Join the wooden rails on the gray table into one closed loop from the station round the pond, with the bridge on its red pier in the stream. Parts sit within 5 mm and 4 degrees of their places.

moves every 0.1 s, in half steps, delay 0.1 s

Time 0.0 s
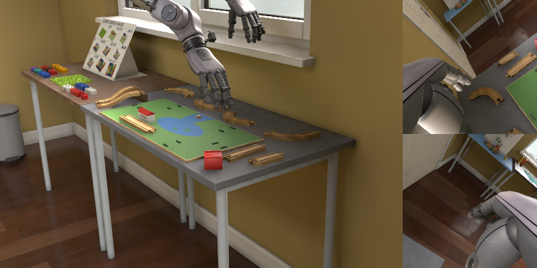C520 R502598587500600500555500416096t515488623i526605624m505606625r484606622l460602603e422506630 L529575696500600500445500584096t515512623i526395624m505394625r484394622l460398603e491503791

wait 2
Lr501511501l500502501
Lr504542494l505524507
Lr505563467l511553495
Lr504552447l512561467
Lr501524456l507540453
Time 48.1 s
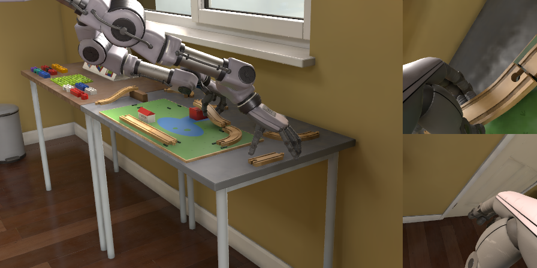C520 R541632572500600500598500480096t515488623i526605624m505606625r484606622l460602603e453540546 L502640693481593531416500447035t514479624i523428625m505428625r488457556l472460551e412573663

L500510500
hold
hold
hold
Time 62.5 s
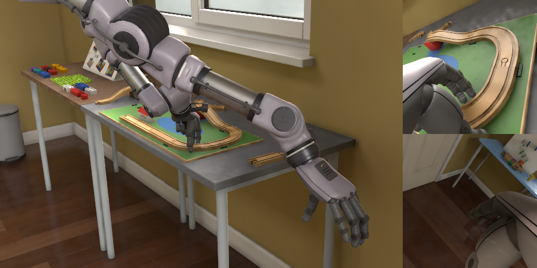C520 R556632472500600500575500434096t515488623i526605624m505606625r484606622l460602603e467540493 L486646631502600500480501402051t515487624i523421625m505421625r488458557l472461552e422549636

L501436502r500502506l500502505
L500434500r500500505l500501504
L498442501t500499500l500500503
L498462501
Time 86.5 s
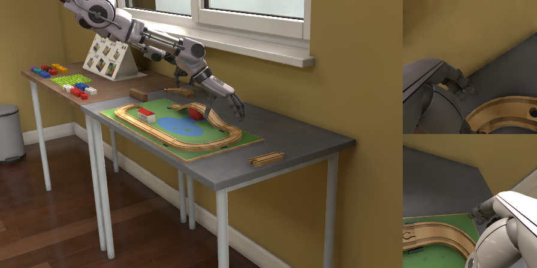C520 R511632657500600500598500480096t515488623i526605624m505606625r484606622l460602603e423540631 L475645814500600500422500438055t515488624i524418626m505418625r489460566l473463559e387561773

L497528499500498500500t500489500i499510500m500511500
L500520500t500499500i500501500m500501500
L498510501t500495500i500503500m500502500r500500499l500500499
Lt501491498i500504499m500503499r500500497l500500498
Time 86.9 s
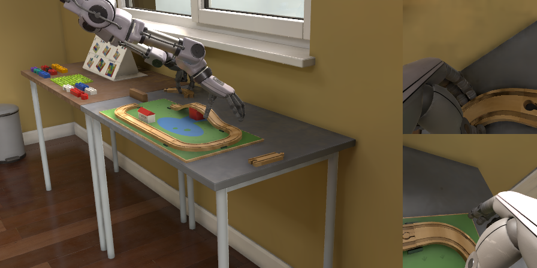C520 R511632657500600500598500480096t515488623i526605624m505606625r484606622l460602603e423540631 L474650814500600500422500437038t515480624i523427626m505427625r489460566l473463559e390562770

Lt501484497i499509498m500508498l500500497
Lr500500497
Lt501486497i499509498m500508498r500500497l500500498
Ll500500498
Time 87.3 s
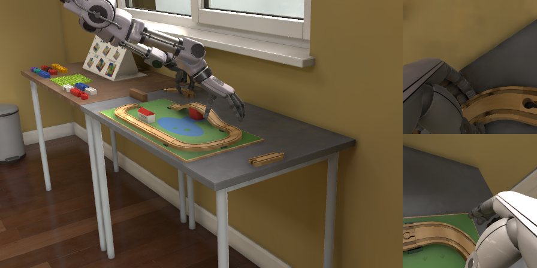C520 R511632657500600500598500480096t515488623i526605624m505606625r484606622l460602603e423540631 L474650814500600500422500437035t515477624i523427625m505427625r489460563l473463557e390562770

Lr500500497l500500498
Lr500499497l500500498
L501500502
Lr500499498l500499498
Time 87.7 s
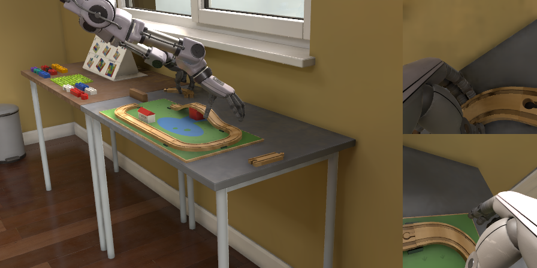C520 R511632657500600500598500480096t515488623i526605624m505606625r484606622l460602603e423540631 L474650814500600500422500437035t515477624i523428625m505428625r489460559l473463554e390562770

hold
Lr500499498
hold
Lr500499499l500499499
L500490500
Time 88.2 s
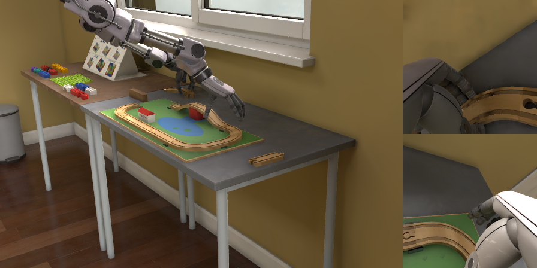C520 R511632657500600500598500480096t515488623i526605624m505606625r484606622l460602603e423540631 L474650814500600500422500437035t515478624i523428625m505428625r488458556l473462552e390562770

L500470500500498500500
L495446491500492500500
L489426477500482500500l500499499
L476430451500474500500
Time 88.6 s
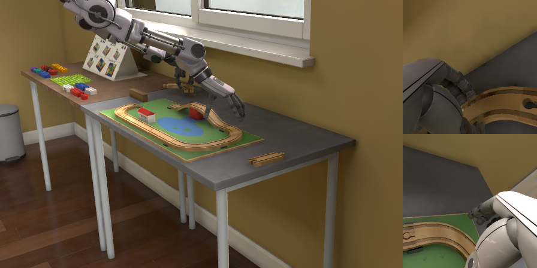C520 R511632658500600500598500480096t515488623i526605624m505606625r484606622l460602603e423540631 L474642813500600500425500434035t515478624i523428625m505428625r488458556l472461551e386561773

L463446424500468500500
L452468405500462500500
L446486395498458501500
L446498395498458501500
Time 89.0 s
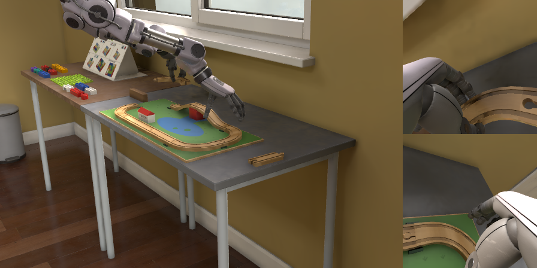C520 R511632657500600500598500480096t515488623i526605624m505606625r484606622l460602603e424540631 L466632798500600501443501418035t515478624i523428625m505428625r488458556l472460551e374559776

L446502395498458501500
L445504393500460500500
L445504393500464500500
L454514404498472501500
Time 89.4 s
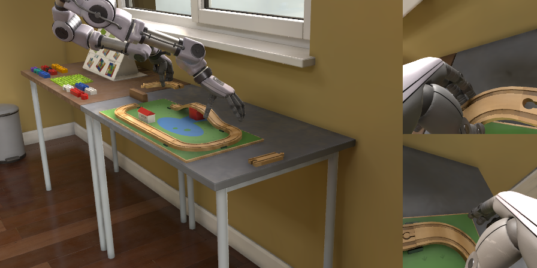C520 R511632658500600500598500480096t515488623i526605624m505606625r484606622l460602603e424540631 L455632776501600501468501405035t515478624i523428625m505428625r488458556l472460551e366568760

L469534435498482501500
L483548463498490501500
L491550484
L498538497
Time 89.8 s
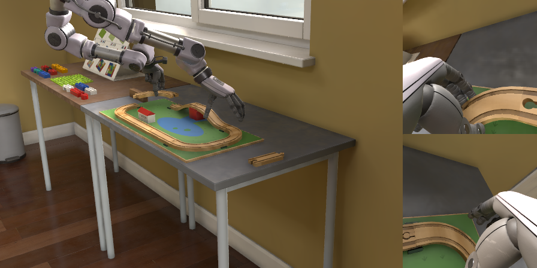C520 R511632657500600500598500480096t515488623i526605624m505606625r484606622l460602603e423540631 L449640764500600500480500402035t515478624i523428625m505428625r488458556l472460551e363574742

L501518502
hold
hold
hold
L499502498499502503500
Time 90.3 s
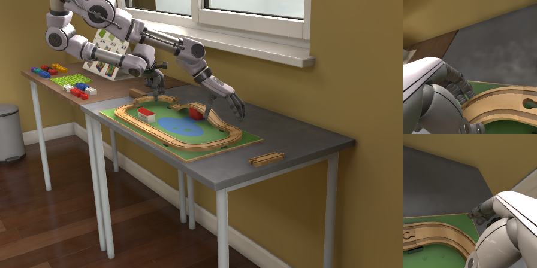C520 R511632657500600500598500480096t515488623i526605624m505606625r484606622l460602603e423540631 L449643764500600500480500402035t515478624i523428625m505428625r488458556l472460551e364574741

L499506498500502504500
L502508499500502507500
L502508499501500509500
L503506501501500509500
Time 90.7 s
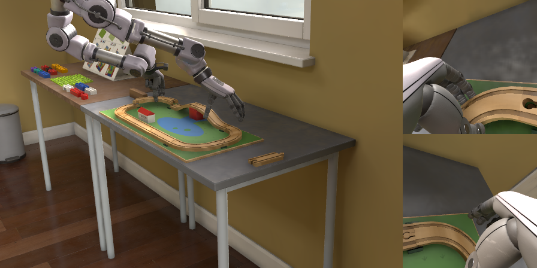C520 R511632657500600500598500480096t515488623i526605624m505606625r484606622l460602603e423540631 L449644764496600500478499402035t515478624i523428625m505428625r488458556l472460551e365575741

L503506501502500508500
L503504501501500506500
L504504500
hold
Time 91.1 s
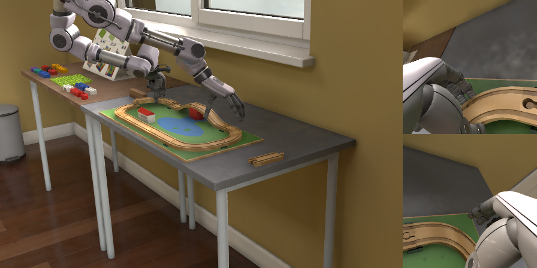C520 R511632657500600500598500480096t515488623i526605624m505606625r484606622l460602603e423540631 L449645764491600500479499402035t515478624i523428625m505428625r488458556l472460551e368575740

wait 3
L500500500500498500500
L500502500500498496500
L498504501499500494500
L497504499498500492500
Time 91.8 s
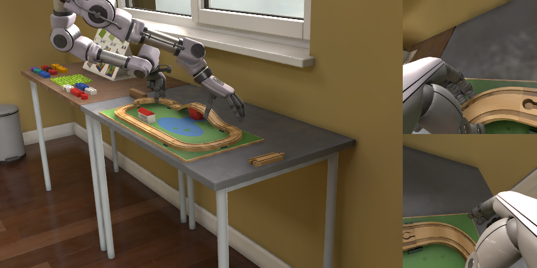C520 R511632657500600500598500480096t515488623i526605624m505606625r484606622l460602603e423540631 L449645764493600500479499402035t514478624i523428625m505428625r488458556l472460551e368575740

L498504501498500492500
hold
L498502501501500497500
L500500500
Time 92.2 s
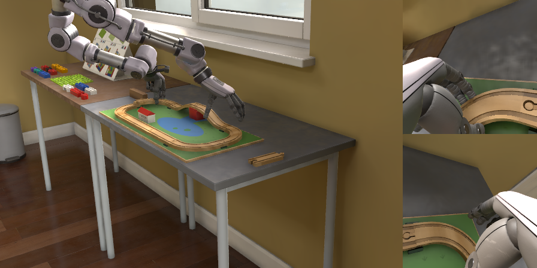C520 R511632657500600500598500480096t515488623i526605624m505606625r484606622l460602603e423540631 L449646764497600499479498402035t514478624i523428625m505428625r488458556l472460551e366575740

hold
hold
L502496499500498500500
L502492499
L502494499501498497500
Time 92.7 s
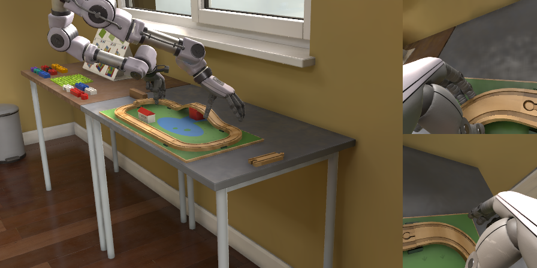C520 R511632657500600500598500480096t515488623i526605624m505606625r484606622l460602603e423540631 L449646764497600499480499402035t514478624i523428625m505428625r488458556l472460551e366575740

L498500501500500493500
L498506501499500491500
L498506501498500492500
hold
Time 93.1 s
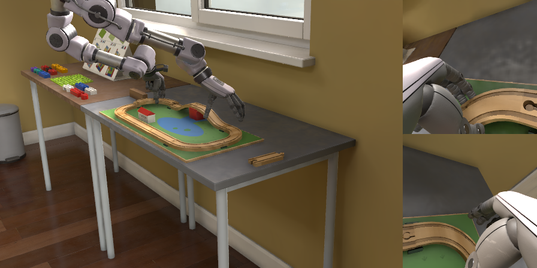C520 R511632657500600500598500480096t515488623i526605624m505606625r484606622l460602603e423540631 L449646764501600499480500402035t514478624i523428625m505428625r488458556l472460551e365575741

hold
hold
L498500501
L497502499501498502500t503485497i500507499
L497502499500498504500
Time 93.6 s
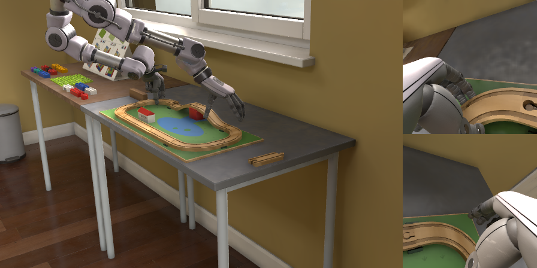C520 R511632657500600500598500480096t515488623i526605624m505606625r484606622l460602603e423540631 L449646764503600499480499402035t514478624i523428625m505428625r488458556l472460551e364575741

L499504498500500504500t502489498i500505500m500505499
L500506500t500496500i500502500m500502500
L500508500501500502500t499500500i500500499m500500499
Lt499501500m500499500
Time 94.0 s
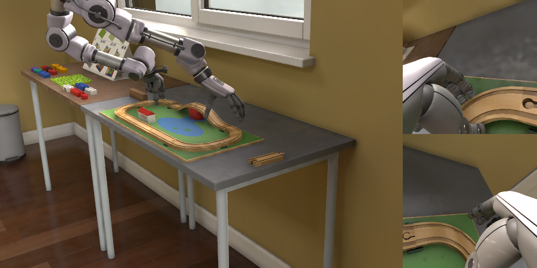C520 R511632657500600500598500480096t515488623i526605624m505606625r484606622l460602603e423540631 L449647764501600499480499402036t515478624i523427626m505427625r488458556l472460551e365575740

Li500499500
Lt500501500i500499500m500499500
Lt500503500i500497501m500497500
Lt500505500i500496500m500495500
Lt500506500m500497500
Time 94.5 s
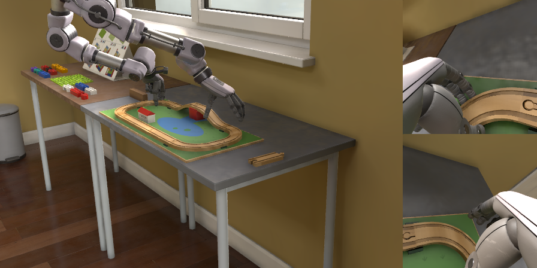C520 R511632657500600500598500480096t515488623i526605624m505606625r484606622l460602603e423540631 L449648764500600499481499402039t514480624i523426625m505425625r488458556l472460551e365575740

Lm500499500
L499492498i500497500
L499470498t501506500i501493500m500495500r500502505l500501504
L499440498t501503500i500496500m500497500r500502506l501502505
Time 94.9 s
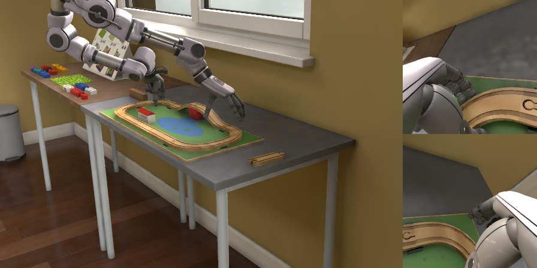C520 R511632657500600500598500480096t515488623i526605624m505606625r484606622l460602603e423540631 L448647764500600499481499402048t514485624i523422625m505422625r488458556l472460551e365575740

L500412500t501505500i500495500m500494500r500502506l501502506
L501394497t500501500i500499500m500498500r500501505l500501505
L500388493t500504500i500496500m500495500r500500504
L498408485t500506500i501493500m500493500l500500502
